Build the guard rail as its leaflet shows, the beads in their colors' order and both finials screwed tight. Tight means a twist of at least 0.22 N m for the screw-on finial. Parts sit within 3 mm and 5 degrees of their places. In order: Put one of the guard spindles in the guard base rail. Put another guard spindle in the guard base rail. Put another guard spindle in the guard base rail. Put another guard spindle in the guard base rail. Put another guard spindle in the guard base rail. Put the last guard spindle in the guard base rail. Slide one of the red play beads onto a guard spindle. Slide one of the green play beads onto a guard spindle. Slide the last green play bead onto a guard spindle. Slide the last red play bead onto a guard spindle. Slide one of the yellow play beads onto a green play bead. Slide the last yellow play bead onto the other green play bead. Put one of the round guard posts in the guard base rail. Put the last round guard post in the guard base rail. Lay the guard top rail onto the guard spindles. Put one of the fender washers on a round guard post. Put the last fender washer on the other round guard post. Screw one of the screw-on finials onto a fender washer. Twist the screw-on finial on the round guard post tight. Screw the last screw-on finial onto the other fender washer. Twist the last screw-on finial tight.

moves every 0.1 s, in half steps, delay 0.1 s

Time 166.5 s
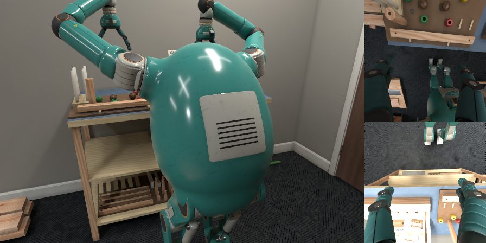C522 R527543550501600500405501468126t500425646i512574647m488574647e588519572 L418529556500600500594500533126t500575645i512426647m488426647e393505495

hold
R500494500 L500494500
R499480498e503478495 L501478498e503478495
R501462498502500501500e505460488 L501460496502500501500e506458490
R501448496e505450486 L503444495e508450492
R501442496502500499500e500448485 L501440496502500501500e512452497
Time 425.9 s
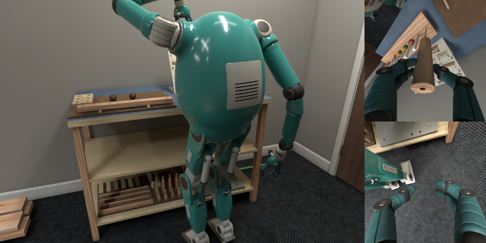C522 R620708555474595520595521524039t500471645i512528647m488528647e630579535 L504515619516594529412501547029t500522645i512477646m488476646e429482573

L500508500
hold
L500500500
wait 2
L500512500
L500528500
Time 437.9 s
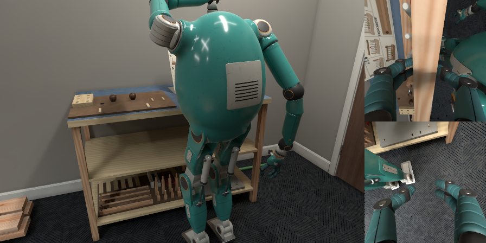C522 R620708555474595520595521524039t500471645i512528647m488528647e630579535 L547530619499600499529500404038t500528645i512472646m488472647e478479593

L585504534e596508502
L558518524e564514500
L529524515501502498500e529516501
L508520506
L498512501
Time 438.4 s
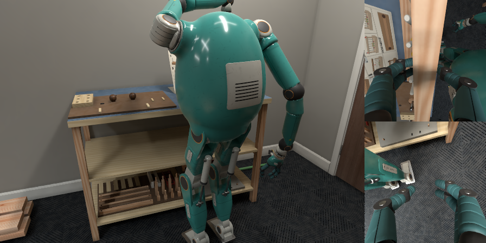C522 R620708555474595520595521524039t500471645i512528647m488528647e630579535 L561534625500600500528500404038t500528645i512472646m488472647e494482593

hold
hold
L501498502
hold
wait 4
L496498509
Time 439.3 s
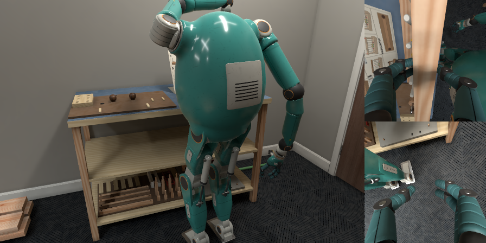C522 R620708555474595520595521524039t500471645i512528647m488528647e630579535 L561535625500600500528500404038t500528645i512472646m488472647e493483593

L491500523
L486502541500498500500
L484502550
L487504538
L493508520
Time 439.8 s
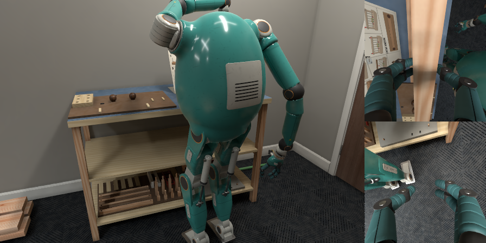C522 R620708555474595520595521524039t500471645i512528647m488528647e630579535 L558535634501600500529500404038t500528645i512472646m488472647e495485594

L496506509
hold
hold
hold
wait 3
L500500500502500499500
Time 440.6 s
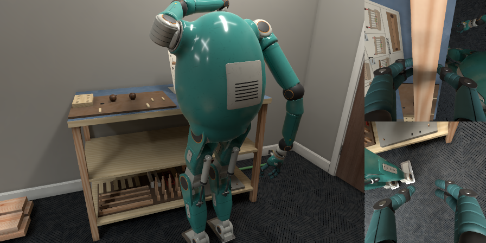C522 R620708555474595520595521524039t500471645i512528647m488528647e630579535 L557537636500600500529500404038t500528645i512472646m488472647e495486594

L502504499504500501500
L500508500t500467486i500528489
L500508500
L500510500
L500510500
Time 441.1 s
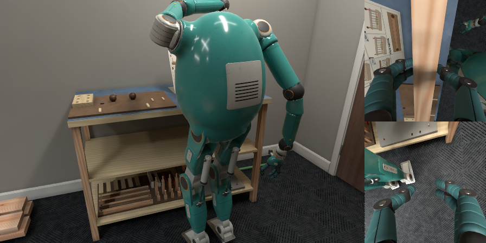C522 R620708555474595520595521524039t500471645i512528647m488528647e630579535 L558539636500600502529502404038t500528645i512472646m488472647e495487594

L500510500
L500510500
L500510500
L500510500
L500506500
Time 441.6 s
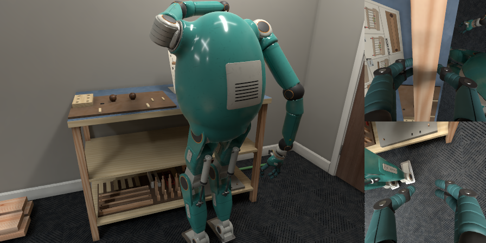C522 R620708555474595520595521524039t500471645i512528647m488528647e630579535 L557542636500600502529502404038t500528645i512472646m488472647e494488595

L500502500
hold
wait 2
L498498501501498498500
L496494501501498496500
hold
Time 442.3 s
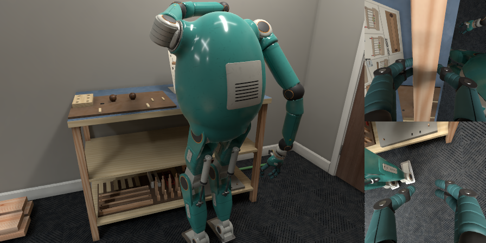C522 R620708555474595520595521524039t500471645i512528647m488528647e630579535 L557542636501600503530502405038t500528645i512472646m488472647e493489595

L500496500
L500500500
L499502502
L497504503
L498504499
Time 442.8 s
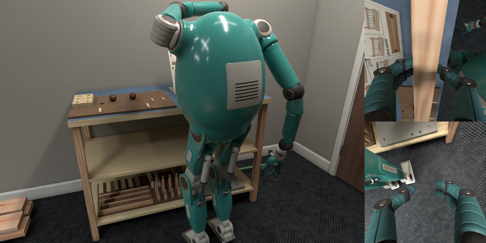C522 R620708555474595520595521524039t500471645i512528647m488528647e630579535 L557543636502600502530502404038t500528645i512473646m488472647e493489595

hold
L501500502
hold
L498500501
L496502501
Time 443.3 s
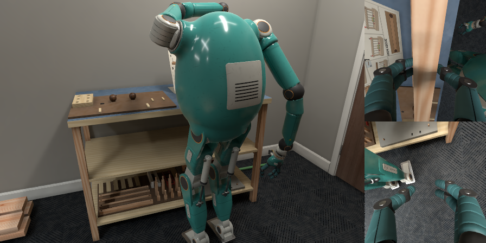C522 R620708555474595520595521524039t500471645i512528647m488528647e630579535 L557543636502600502530502404038t500528645i512473646m488472647e493489596

L498504501
hold
hold
hold
L501502502
L501506502
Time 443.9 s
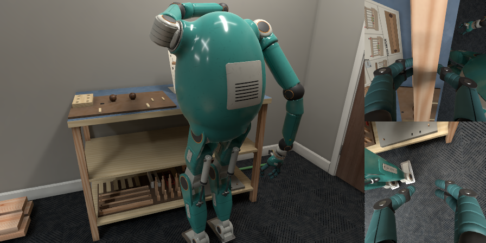C522 R620708555474595520595521524039t500471645i512528647m488528647e630579535 L557544636502600502530502405038t500528645i512473646m488472647e493490596

L501510504498500501500
L501510502
L499510502
L499510502
L499510502
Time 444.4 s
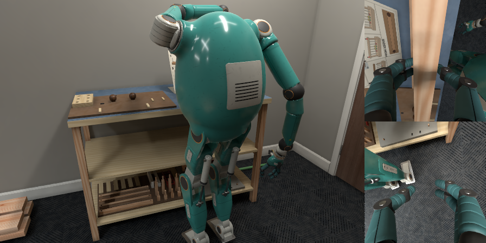C522 R620708555474595520595521524039t500471645i512528647m488528647e630579535 L557547636501600501530501404038t500528645i512473646m488473646e493491596

L499508502
L500498500
hold
hold
hold
hold
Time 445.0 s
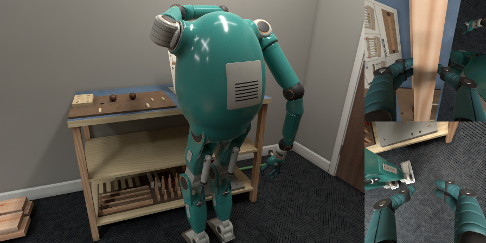C522 R620708555474595520595521524039t500471645i512528647m488528647e630579535 L557547636501600502530501404038t500528645i512473646m488473646e493492596

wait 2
L499500502
L499502502501500502500
L499504502
hold
L499506502
L499508502
L500498500
hold
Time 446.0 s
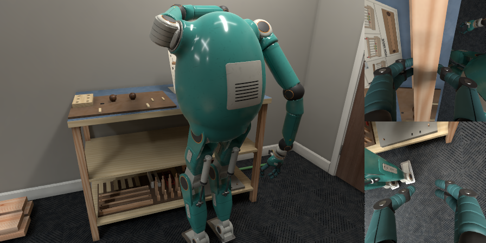C522 R620708555474595520595521524039t500471645i512528647m488528647e630579535 L557547636500600502530502404038t500528645i512473646m488473646e494492596

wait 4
L501502502
L501504502t500474491i500521493m500522493
Lt500491498i500508498m500508498
Lt500501500i500499500m500499500
Lt500502500i500498500m500498500
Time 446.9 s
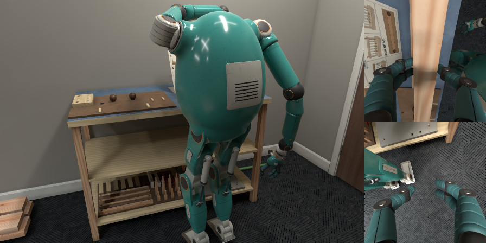C522 R620708555474595520595521524039t500471645i512528647m488528647e630579535 L557547636500600502530502404041t500530645i512472646m488472647e494492596

L500504500t500502500i500497500m500497500
Lt500503500i500496500m500496500
Lt500507500i500493500m500492500
Lt500507500
Lt500505500m500495500
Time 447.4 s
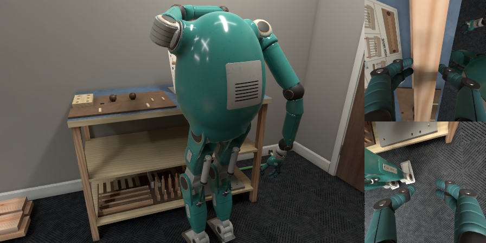C522 R620708555474595520595521524039t500471645i512528647m488528647e630579535 L557548636500600502530502404054t500537645i512466646m488465647e494492596

Lt500502500
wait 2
L500498500
L500490500
L500478500
L500462500
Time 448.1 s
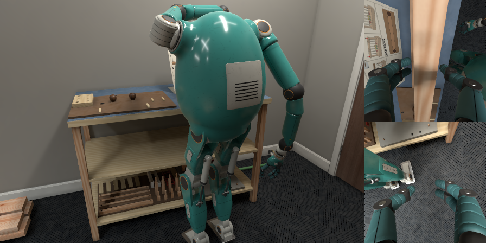C522 R620708555474595520595521524039t500471645i512528647m488528647e630579535 L557544636500600502529502404058t500538645i512464646m488463647e494491596

L500454500
L500462500
L500476500
L500488500
L500496500
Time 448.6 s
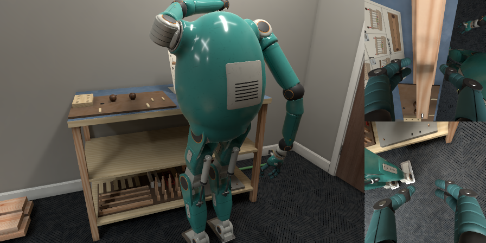C522 R620708555474595520595521524039t500471645i512528647m488528647e630579535 L557537636500600502530502404058t500538645i512464646m488463647e495487595

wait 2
Lt500502501i500497501m500498501
Lt500511503i500488503m500489502
Lt500523503i500480503m500479502
Lt500528501i500469500m500470500
Lt500524498i500472498m500472498
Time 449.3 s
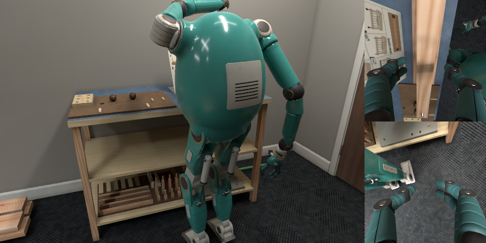C522 R620708555474595520595521524039t500471645i512528647m488528647e630579535 L557537636500600502530502404097t500559649i512445649m488444649e495487595

hold
Lt500509497m500492498
hold
Lt500503499
hold
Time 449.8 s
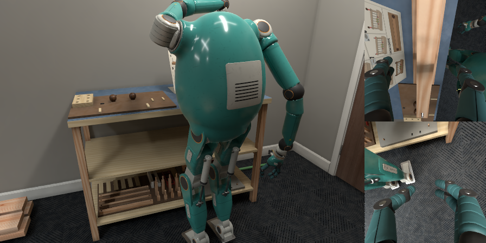C522 R620708555474595520595521524039t500471645i512528647m488528647e630579535 L557537636500600502530502404126t500575645i512426647m488426647e495487595

L498492501t500489500i500508500m500508500
L498478501t500487500i500512500m500512500
L483464496t500488500m500512500
L453456487t500492500i500510499m500511500
L421464481t500494500i500510499m500511500e413474498
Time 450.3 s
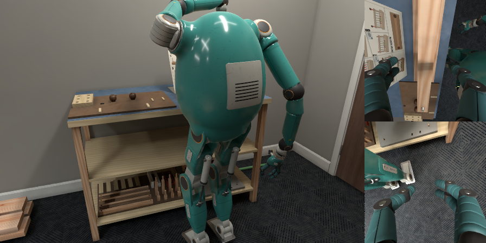C522 R620708555474595520595521524039t500471645i512528647m488528647e630579535 L551529634500600502529502404102t500560646i512441647m488441647e490483594

L394484474t500494500i500511500m500511500e385484495
L380502469t500494500i500511500m500511500e369498490
L376516468t500494499i500512497m500511497e369510482
L376526468t500493500i500512494m500511493e376520474
L378528468498500501500t500492500i500513488m500512488e383520464
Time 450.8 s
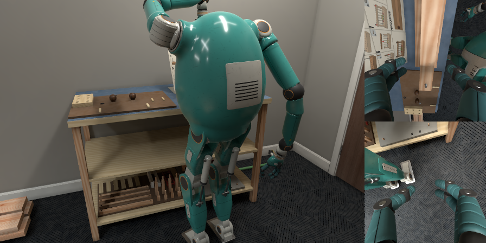C522 R620708555474595520595521524039t500471645i512528647m488528647e630579535 L522531627501600502530502405077t500552645i512457644m488458644e457483590

L378534470t500492498i500513486m500512486
L378538470t500491494i500511489m500511490
L383538470t500491491i500509495m500509495
L383540470t500490488i500502499m500503499
L382540469t500489489i500503500m500504500
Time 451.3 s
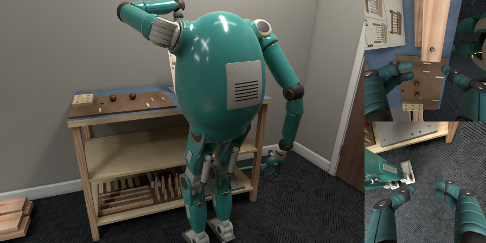C522 R620708555474595520595521524039t500471645i512528647m488528647e630579535 L489541619501600502530501405048t500538637i512473631m488473631e428492576

L382540469t500491493e422524421
L383540470t500493497e431520417
L383542470t500503504i500503499m500503499
L380542469t500496501i500508497m500508497
L383542470t500499499i500501500m500499500
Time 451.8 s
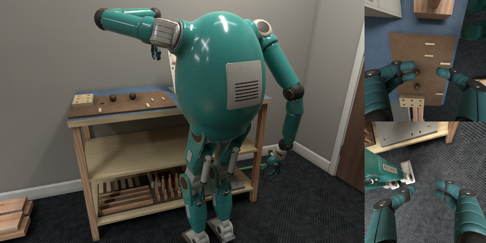C522 R620708555474595520595521524039t500471645i512528647m488528647e630579535 L457552611501600501530501404037t500531633i512476630m488477630e409499552

L385542470t500493495i500499499m500500499
L385542470499498502500t500498498i500496501m500496501
L383544470
L385548472i500499501m500498501e485508434
L387550471e489508443
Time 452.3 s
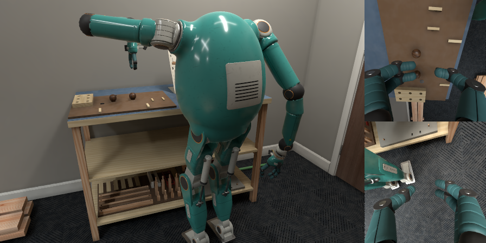C522 R620708555474595520595521524039t500471645i512528647m488528647e630579535 L422566602500600501530500405034t500526629i512475630m488475630e402503532

L387552471e493510450
L389558471
L392562472
L398572473
L405578477
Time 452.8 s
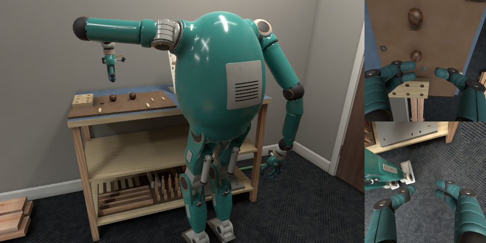C522 R620708555474595520595521524039t500471645i512528647m488528647e630579535 L393583594500600500530500405034t500526629i512475630m488475631e400508522

L425582482
L451580488
L478564493
L493542498
L498520501500500500500
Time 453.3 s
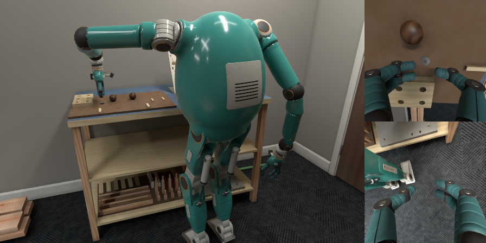C522 R620708555474595520595521524039t500471645i512528647m488528647e630579535 L384599592500600501530501405034t500526629i512475630m488475631e400517523

L500508500
L502504499
hold
hold
hold
L500510500
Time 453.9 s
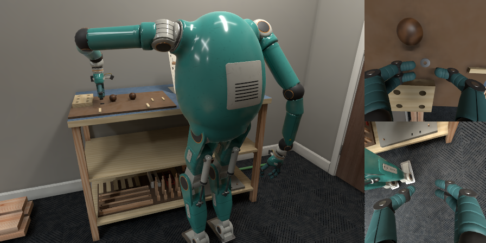C522 R620708555474595520595521524039t500471645i512528647m488528647e630579535 L384600592500600500530500405034t500526629i512475630m488475631e400517523

L500522500501500502500e500502508
L500532500
L501532502
L500526500
L500514500
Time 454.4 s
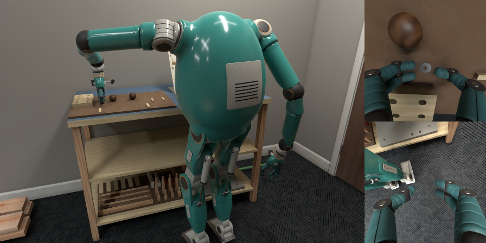C522 R620708555474595520595521524039t500471645i512528647m488528647e630579535 L384607592500600500530500405034t500526629i512475630m488475631e400520525

L500506500
L500506500
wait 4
Lt500501500
Lt500495500i500504500m500504500
Lm500505500
